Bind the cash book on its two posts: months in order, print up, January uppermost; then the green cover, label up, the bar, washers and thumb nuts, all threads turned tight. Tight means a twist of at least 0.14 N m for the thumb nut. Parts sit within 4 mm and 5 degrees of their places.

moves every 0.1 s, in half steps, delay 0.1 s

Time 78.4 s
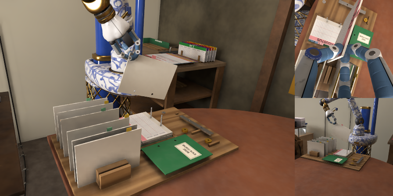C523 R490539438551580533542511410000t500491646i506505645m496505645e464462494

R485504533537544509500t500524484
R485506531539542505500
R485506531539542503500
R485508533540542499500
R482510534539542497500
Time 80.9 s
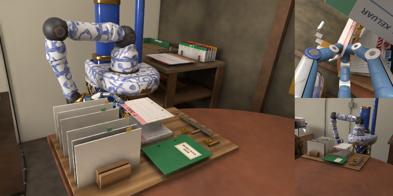C523 R479600470594490466510599499000t500490646i506505645m496505645e411526478

hold
hold
R500500500
hold
R500502500
R499506502498498499500
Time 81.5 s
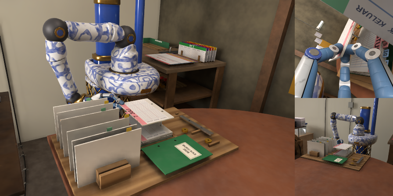C523 R479601470594491467509600499000t500490646i506505645m496505645e411527478

R499512502
R500514500498498499500
R500514500
R500512500500498500500
R500512500
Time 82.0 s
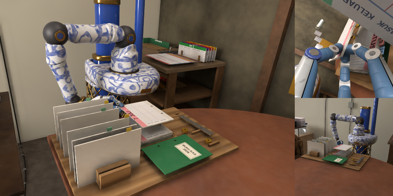C523 R479604470594490468509600498000t500490646i506505645m496505645e411530478

R500512500
R500510500
R500506500
hold
hold
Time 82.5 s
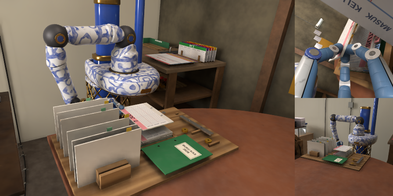C523 R479607470594491469509600498000t500490646i506505645m496505645e411532478

hold
R500502500499500504500
R500502500498500506500
R502504501497500509500
R501506503496500511500
R501506503496500511500
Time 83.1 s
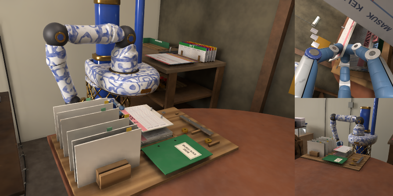C523 R479607470595496469504600497000t500490646i506505645m496505645e411531477

R500506500498500512500t500519488i480487484m520486483
R500506500498500512500t500507497i493495496m507495496
R500504500497500508500t500499500i501500500m499500500
R500504500499500504500t500499500i501501500m499501500
R500506500t500499499i501501499m499501499
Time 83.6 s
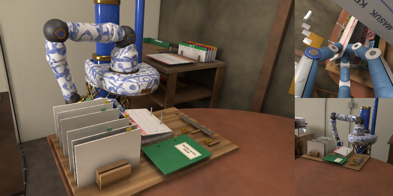C523 R479609470595504469495600495003t500488647i508506645m495506646e412527477

Rt500499499i501501499m499501499
Rt500495499i505502500m494503500
Rt500494500i505502501m492502501
Ri506502502m492502502
hold
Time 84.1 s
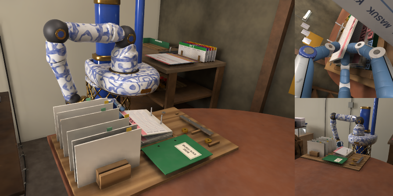C523 R479610470595504469494600495015t500483646i512509645m489509646e412528477

R497500501i503500501m496500501
R490500503m497499500
R481498506m497499500
R473496510
R466486514499502502500
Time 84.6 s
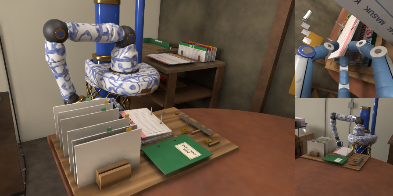C523 R476610471595504469494600495021t500482646i515509646m483510647e411528478

R461472516m500499500
R461444514497502503500m501500500
R466414507494504506500m502500500
R470388500492506510500
R475378493490504511500
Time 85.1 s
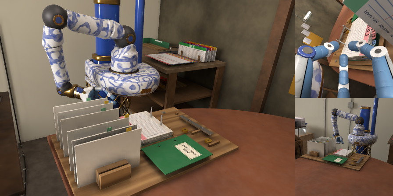C523 R467596474594507465490599492021t500482646i515509646m484509647e410515483

R478392478486496516500
R485418459481484519500
R489450439475470523500
R492474423469458528500
R495486416466454531500
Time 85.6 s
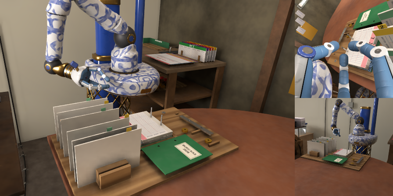C523 R462575465595520476474593474020t500482646i515509646m484509647e424486488

R498488415466454531500
R499490417466454531500
R499490417466454533500
R499490417466454533500
R499488417467454533500
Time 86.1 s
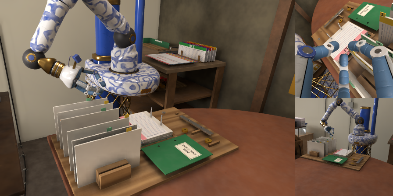C523 R461573444589544508470571436020t500482646i515509646m484509647e436483480

R498490419467454533500
R498490419468456531500
R500490420466456531500
R500490420466454533500
R501490422467454533500
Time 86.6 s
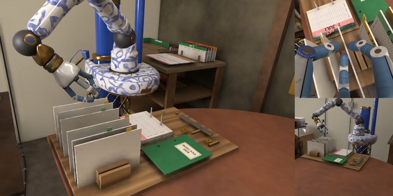C523 R459571423565572524487541410020t500482646i515509646m484509647e446484473

R499492422467454533500
R499492423467454533500
R499492423466452533500
R499492423466452533500
R499494423467454533500
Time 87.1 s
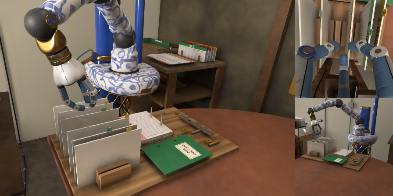C523 R458570402531593520521514403020t500482646i515509646m484509647e457487466

R498498425467456533500
R497504429471460530500
R493518440477468524500
R489536452485480514500
R488544466491490508500
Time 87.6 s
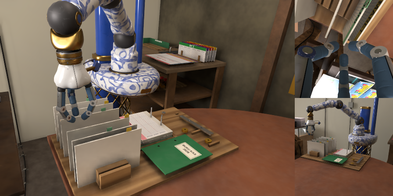C523 R457571384503600502552501414020t500482646i515509646m484509647e466491462

R490538480
R494522492
hold
hold
hold
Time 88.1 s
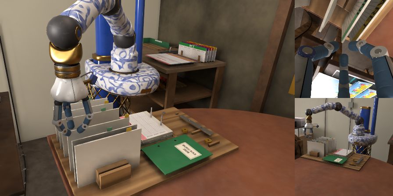C523 R455578380500600500554500416020t500482646i515509646m484509647e466497459

R509516503
R518534504
R516542503
R506540502t500502500i498499500m503498500
R502534501t500504500i496498500m505497500
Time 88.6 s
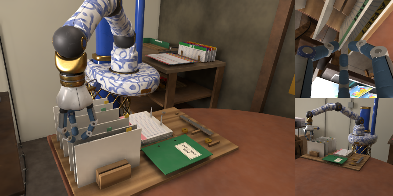C523 R457584380500600500554500416020t500482646i515509646m484509647e467497458

R500526500t500504500
R500516500t500504500i496497500m505497500
R500510500t500504500i496497500m505497500
Rt500504500i496498500m505497500
Rt500499500i495498500m505497499
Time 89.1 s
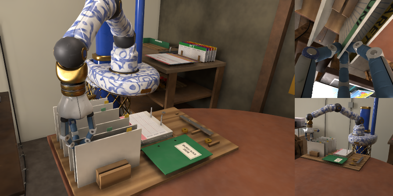C523 R457589381500600500554500416007t500487647i510506647m491505647e467500457

Rt500504498i494497497m506496496
Rt500514492i484490488m517489487
Rt500523487i475485479m526484478
R500492500t500520488i478487482m523486481
R501482503t500517490i481489485m520488484
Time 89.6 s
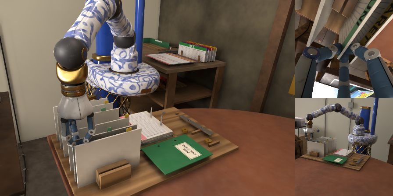C523 R457590381500600500554500416000t500489646i506504645m495504645e467500457

R505462504t500515491i483490487m518488486
R510440508t500514492i484490488m517489487
R521420513501500498500t500513493i485491489m516490488
R531410521504500495500
R545406530508500488500i486491490m515490489
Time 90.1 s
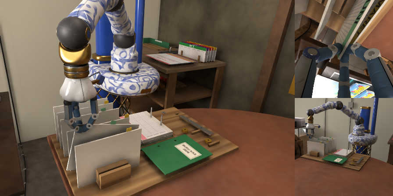C523 R461576383501600500554499416000t500489646i506504645m495504645e468493460

R555410538513500479500t500513493
R565416544518500472500i487492491m514491490
R570420547522500467500t500512494
R574428549522498465500
R576432549522498465500
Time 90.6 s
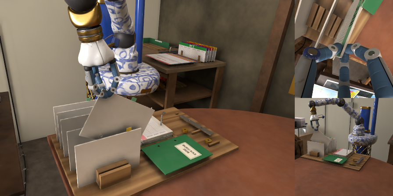C523 R477554393521597512553499415001t500488646i506504645m495504645e468485466

R579444553522500467500
R582454556521500471500
R581464553518498472500
R578468550517498474500
R560476540513500479500
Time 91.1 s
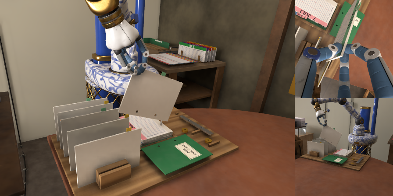C523 R499541407545585528554499416001t500488646i506504645m495504645e469480470

R541484527509500486500
R519492513
R507496504503500497500
hold
R500500500
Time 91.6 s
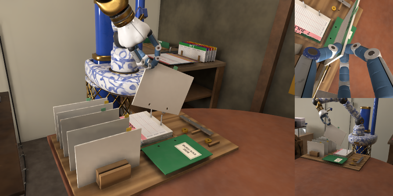C523 R506538412551580532554500416001t500488646i506504645m495504645e470477473

R497500501503502499500t500515492i484490489m516489488
R496500507506506500500t500523486i475486479m525484478
R490500516509514503500t500524484i474485477m526484476
R485502531519526507500m526484476
R479504543526536509500
